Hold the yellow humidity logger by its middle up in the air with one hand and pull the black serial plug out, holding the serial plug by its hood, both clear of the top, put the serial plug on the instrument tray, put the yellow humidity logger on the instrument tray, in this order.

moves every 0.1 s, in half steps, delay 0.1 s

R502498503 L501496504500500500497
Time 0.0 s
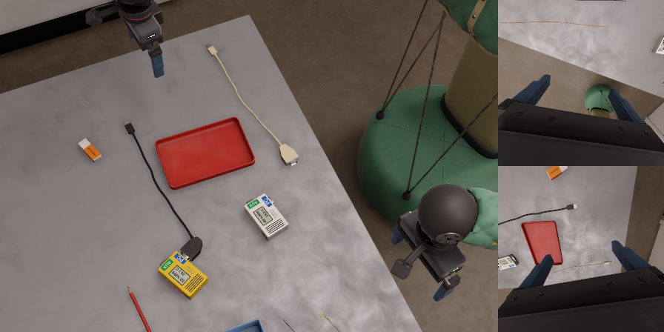C560 R443792483500600500449500586110e478752605 L571790363500600500449500586110e697753365

L486500505500504500500
L463508507500512500495
L438518510500522500500
R500498503500500500494 L419524513500528500500
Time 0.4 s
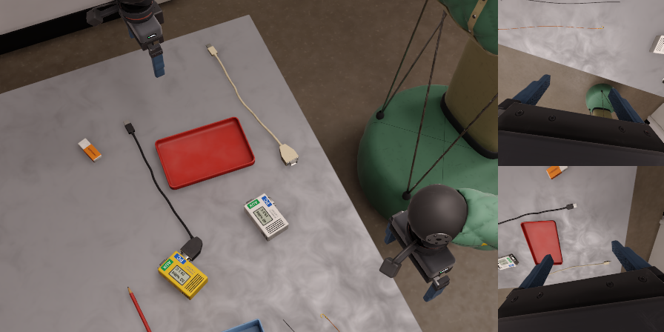C560 R443792483500600500449500586110e478752605 L564792364500600500457500590110e689753364

R505498497497498502500 L407526514498530501500
R514496485491496509494 L403528515498532501494e390502497
R524496475488492514500 L401530516498534501500e388502501
R528496468486490518493 L400528517498534501500e386508505
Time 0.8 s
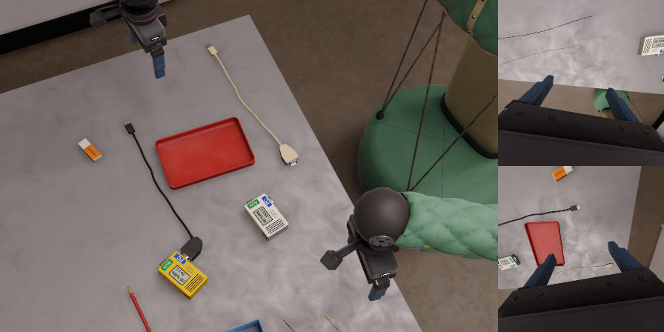C560 R444793480496600497447501585098e478752605 L546798366501600500476500597099e675753363

R531498464484490519500 L400530517498534501500e387510509
R531500464484490519494 L400530515498534501495e383510514
R532500462482488520500 L396532515498534501500
R531498464483488517494 L398530516498532501497
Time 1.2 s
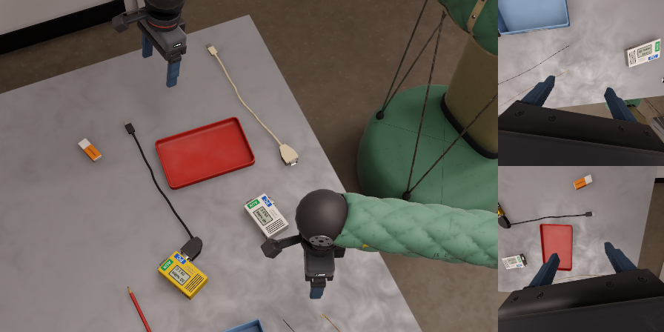C560 R451793471481597483440502580085e478753606 L521807369501600500504500600094e648755365

R532498462483488517500 L398530516500534503500
R534498461484488519494 L398530516501534502497
R532498462484490519500e500512486 L400528515498534501500e383518539
R532496462482490520493e500510486 L400528515498534501500e380516546
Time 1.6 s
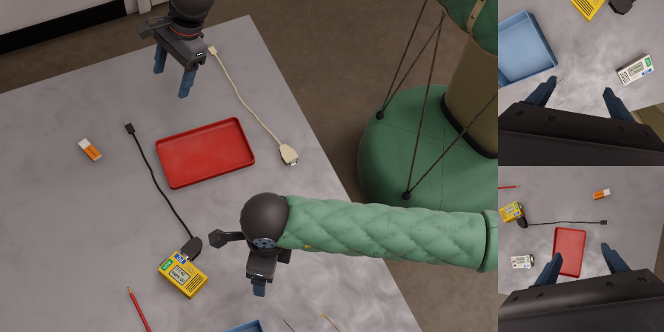C560 R458793463471591470433503574073e478755605 L499814372501600500529499596088e627758371

R531494464482490520500e499512488 L398530516498534501500e379518554
R532496462483488517494 L398530516498534501495e376524561
R532496462483488517500 L404528514498532501500e383524563
R532496462484490519494 L410526512498530501497
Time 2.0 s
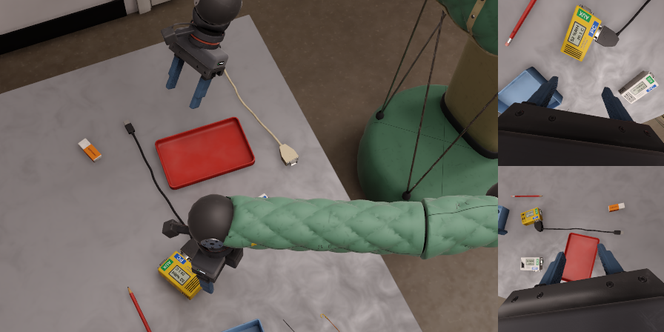C560 R464793454462582457427502568060e477756604 L478821375501600501551499586083e605760381

R530496469486490518500 L426520510498526501500
R526494474488492514500 L439516511500522503500
R517496486491494509500 L463510507500514503500
R508496494 L487500502
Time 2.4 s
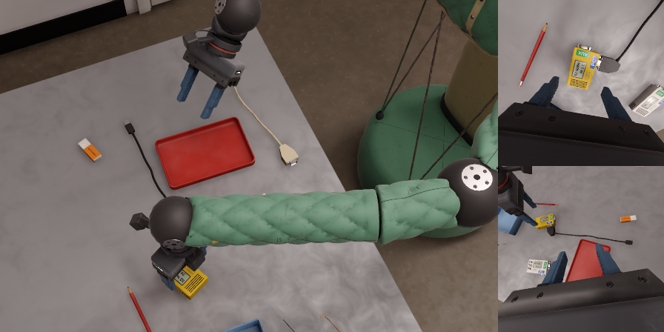C560 R469793448457574448423500564054e477759602 L465826376500600501564499576080e592764391

L500494500498500501500
hold
hold
hold
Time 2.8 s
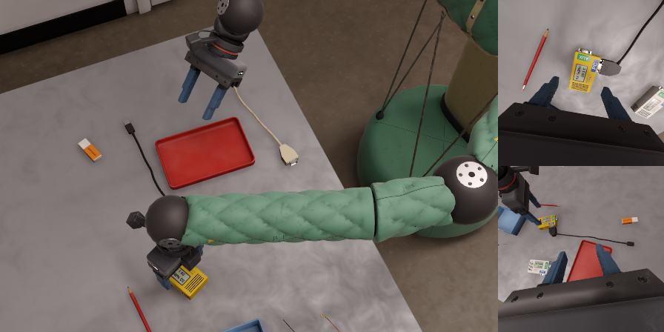C560 R469793448457573447423500564054e477759602 L464825376500600500565500576080e591763391

hold
R503494500 L503494500
hold
L504494502
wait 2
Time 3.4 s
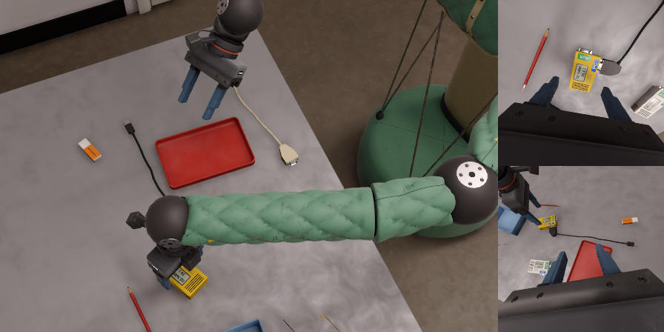C560 R469792448457573447423500563054e477759602 L464825376500600500564500576080e592763391

L502518503
L505540507500502500500
L505558507e473536521
L503556505
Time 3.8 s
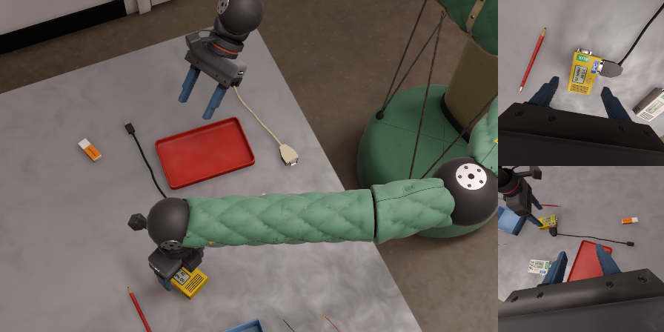C560 R469792448457573447423500563054e477759602 L465831377500600500565500576080e592767391

L502548503
L502536503
R504496502 L502518503
hold
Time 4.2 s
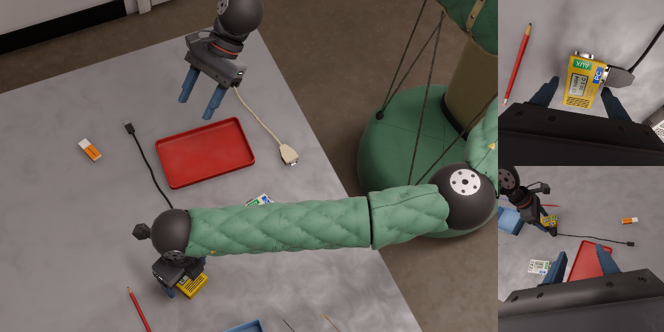C560 R469792448457573447423500563054e477759602 L465841377500600500565500576080e591771391

L503496500
L503496500500500500460
L501496502500500500460
L501496502498500501460
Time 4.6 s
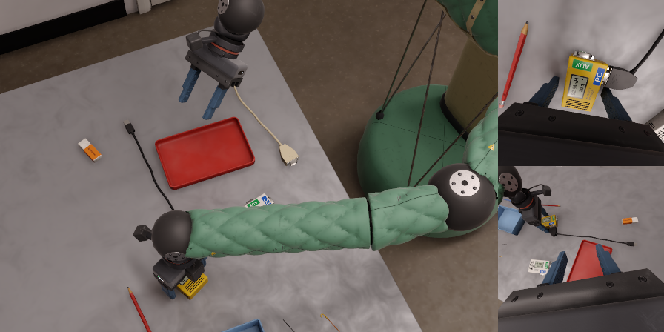C560 R469792448457573447423500563054e477759602 L465841377500600500565500576079e591771391

L501496502498500501460
L502496503500500500490
L502496503500500500490
L501496502500500500490
hold
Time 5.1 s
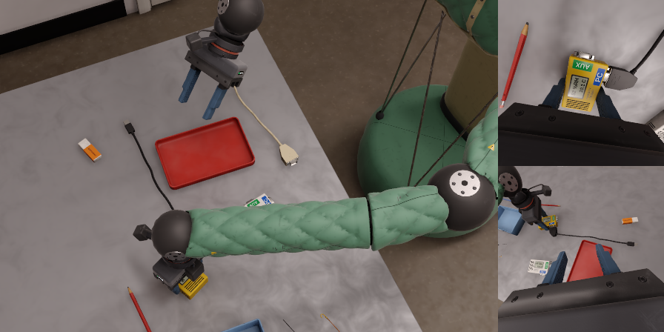C560 R469792448457573447423500563054e477759602 L465841377500600500565500576054e591771391

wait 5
L502496503
hold
hold
hold
L502472503
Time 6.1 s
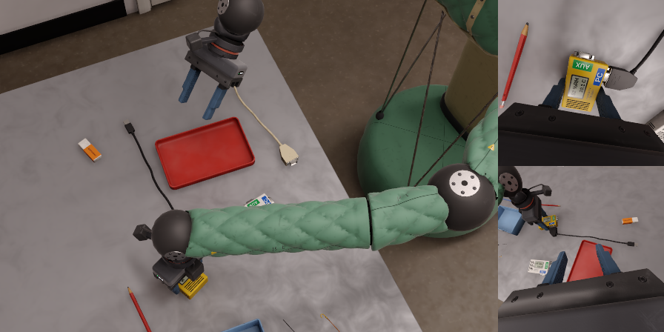C560 R469792448457573447423500563054e477759602 L465841377500600500565500576054e591771391

R501498502 L502444506
R498504497 L499418516e477470516
R494510492 L495410531e471464521
R491518487 L486422559e465472527
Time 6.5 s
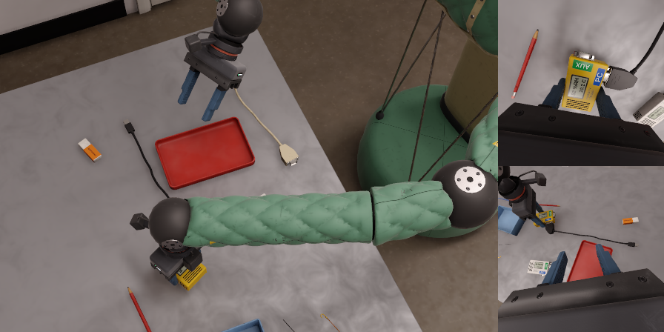C560 R468793447457573447423500563054e477759601 L464827380500600500565500576054e592763391

R487524485e499520474 L480450585e455488534
R482528481500502500500 L475468599499498498500
R482526481 L475474603
R486528483 L479484601
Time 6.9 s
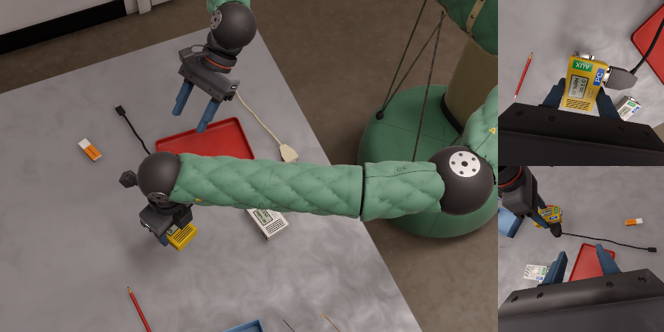C560 R465800443457573448423500564054e477762598 L459819400500600499564501577054e587760395

R489520481 L478484597503498500500e452506544
R491514487 L484484578e459502539
R496512491 L489486557
R498506494 L496492530500500500500
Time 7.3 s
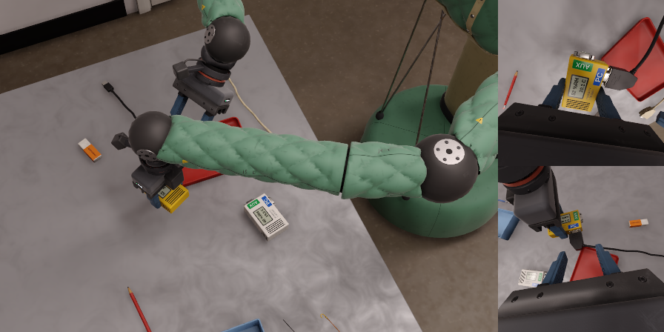C560 R462804440457573448423500564054e478765595 L455817416500600500564500577054e581759399

R500498497
hold
hold
hold
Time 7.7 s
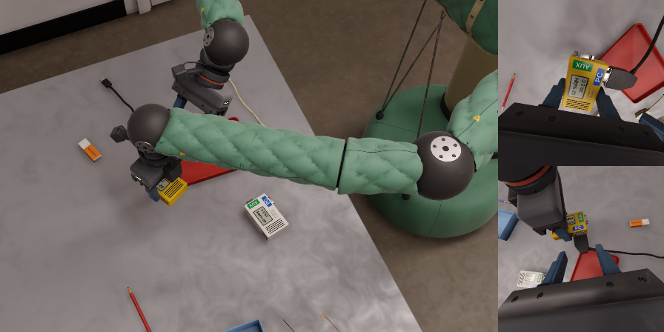C560 R462804439456573448423500564054e478765594 L454817417500600500564500577054e581759400

hold
hold
hold
hold
R493512490
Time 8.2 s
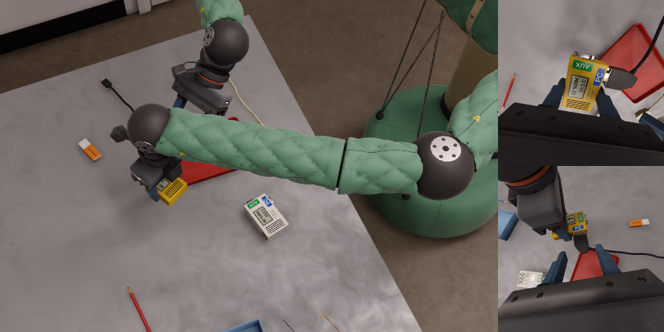C560 R462804439456573448423500564054e478765594 L454817417500600500564500577054e581759400

R486526480500500500497
R481534474
R481532474498500501500
R485528479e504522468 L503496500
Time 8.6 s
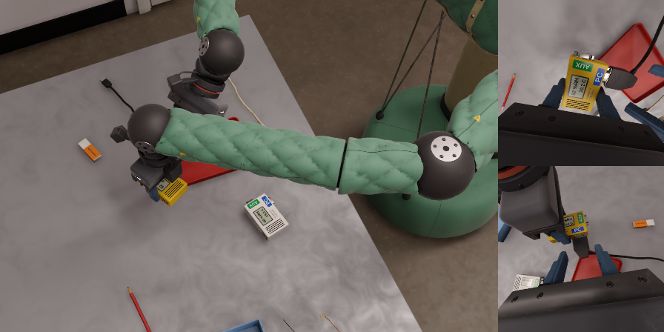C560 R458810435457573448423500564051e478769590 L454817417500600500564500577054e581759400

R490520485
R496508491
hold
hold
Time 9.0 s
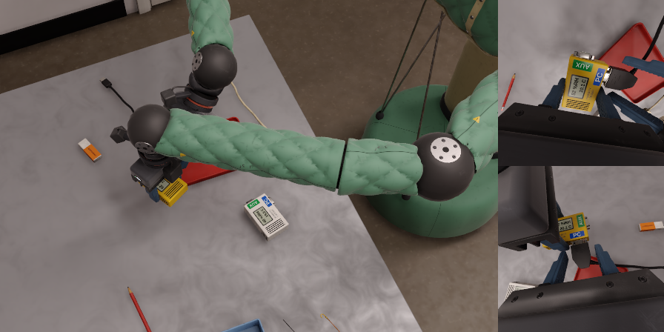C560 R456815432456573447423500564051e478770588 L454817417500600500564500577054e581759400

R502496503500500500460
R501496502500500500460
R501496502500500500460
R503496500500500500460
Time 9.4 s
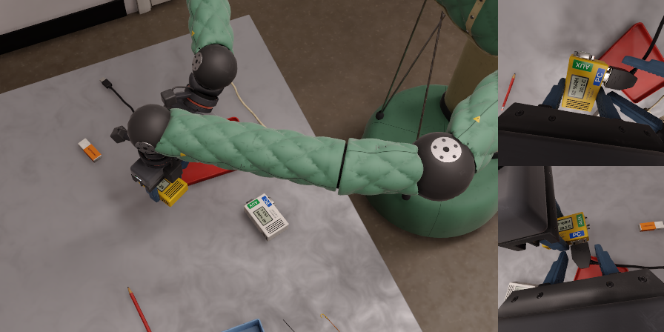C560 R456814432456573447423500564050e478770588 L454817417500600500564500577054e581759400

R503496500500500500468
hold
hold
hold
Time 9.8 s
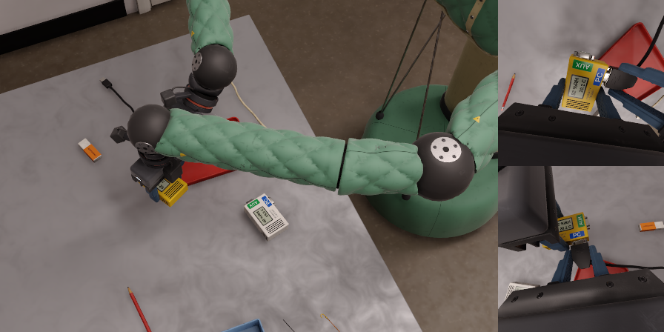C560 R456814432457573447423500564032e478770588 L454817417500600500564500577054e581759400

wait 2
R509498509
R515498514
R518498519
R522496524
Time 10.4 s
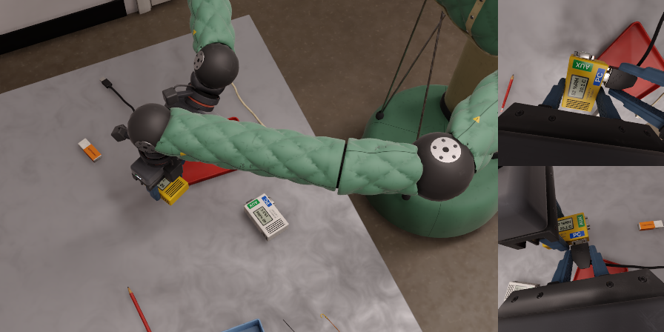C560 R457815434456572447423500564032e478771590 L455817418501600501565499576054e581759400

R527496528
R523496525
R522498524e500504510
R521498522e500502510
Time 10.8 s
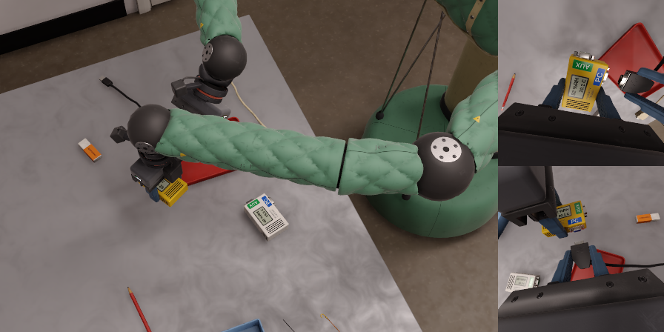C560 R462815439457573447423501564032e478771594 L454817417500600500564500577054e581759400

R515496514
L503496500
hold
R503496500
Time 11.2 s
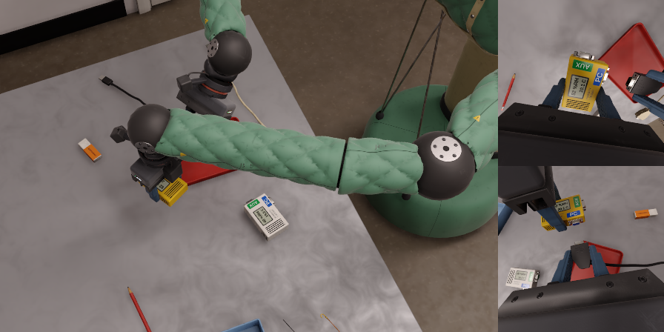C560 R463815441457573447423501564032e478770596 L454817417500600500564500577054e581759400

hold
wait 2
R504494502
hold
R503496500
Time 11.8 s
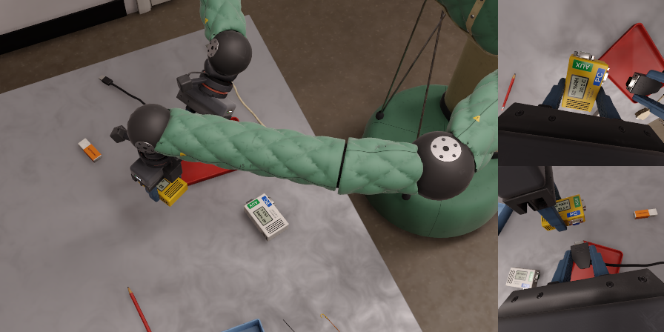C560 R464814441457573447423501564032e478770596 L454817417500600500564500577054e581759400

hold
hold
R493514507
R485532513501498502500
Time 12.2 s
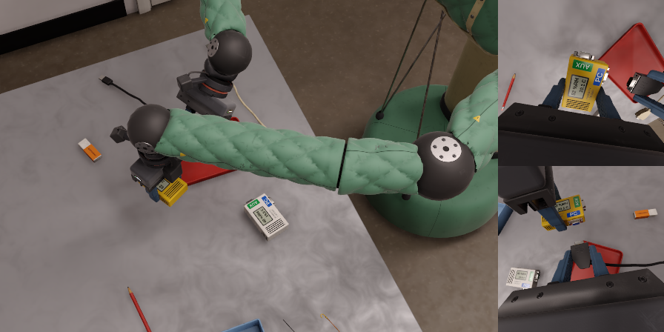C560 R463815441457573447423501564032e478771597 L454817417500600500564500577054e581759400

R485558513
R490572510e504544499
R496572505498500501500e505544494
R500558503e505538487
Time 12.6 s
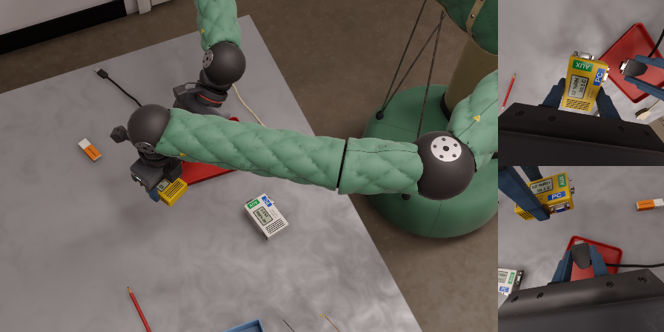C560 R460829443457573447423500563032e478778599 L454817417500600500564500577054e581759400

R504546499
R504534499
R503520500
R503508500500500500516
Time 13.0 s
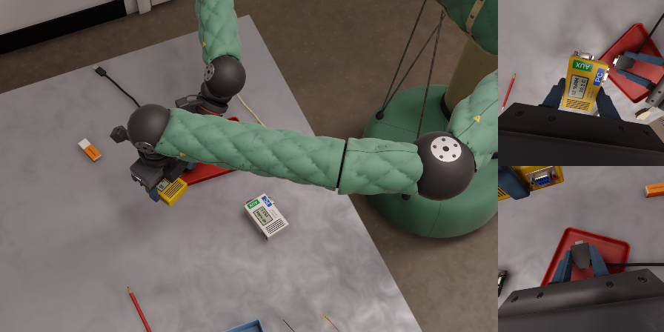C560 R460838443456573447423500563032e479782598 L454817417500600500564500577054e581759400

R503500500
hold
hold
hold
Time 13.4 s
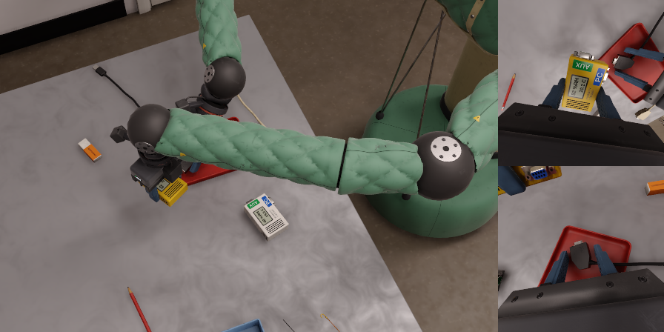C560 R460838443456573447423500563048e479783598 L454817417500600500564500577054e581759400

hold
R507476507
R513452515 L505496504
R517432527e496470518 L518496519500508500500
R516426543e495462531 L533496536500516500500
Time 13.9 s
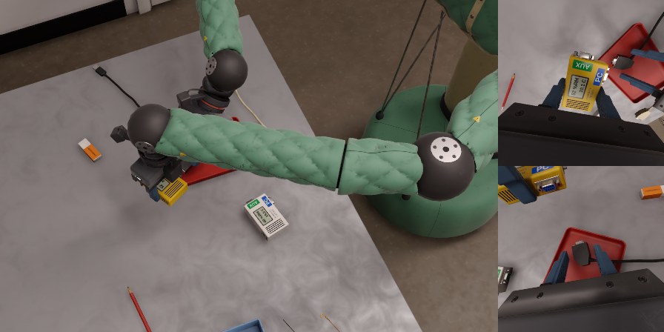C560 R462830446456573447423500563048e478779602 L456817419500600500565500576054e582759399

R507430566 L548498557501524502500
R501444585 L557500570501528502500e518512484
R495450597 L563502578500532500500
R493450598 L567502580500534500500
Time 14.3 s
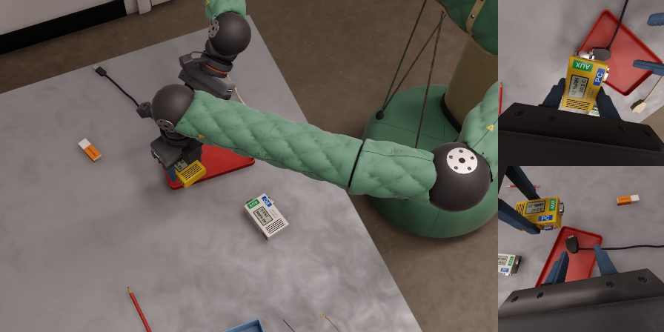C560 R462817463456572447423500563048e479771618 L467817432499600499579501561054e588759393

R492452596 L568508582502534499500
R494454588e514480578 L564514577502532499500e507510493
R497464568e512482562 L555538567500528500500
R499474547e509492537 L543560550500522500500
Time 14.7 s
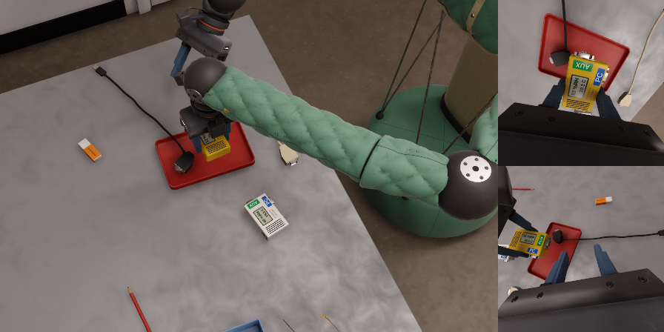C560 R461808482456572446423500563048e482767637 L479822449498600499591502541054e592760390

R501488522e504500512 L527572528502514499500
R500494507 L511568509
L504554499
L503540500
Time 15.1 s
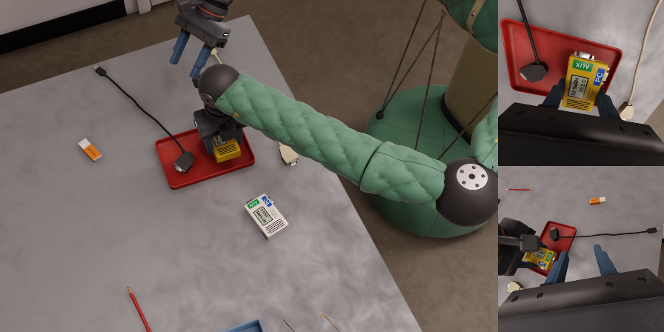C560 R460807485456573447423500563048e483766640 L482837452499600500593501536054e593768390

L504520502
L504508502
hold
hold
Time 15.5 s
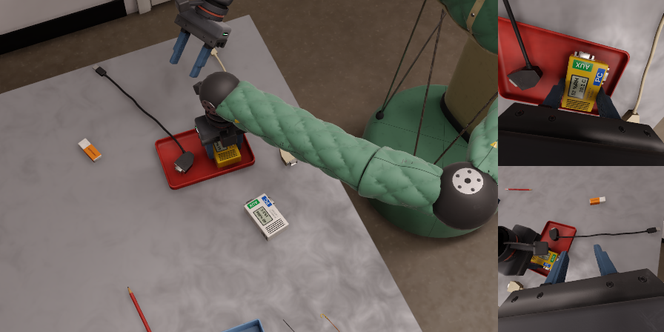C560 R461807485456573447423500563048e483766640 L482840453499600500593501536054e593770390

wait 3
R503498498 L502496496
hold
hold
R502496499
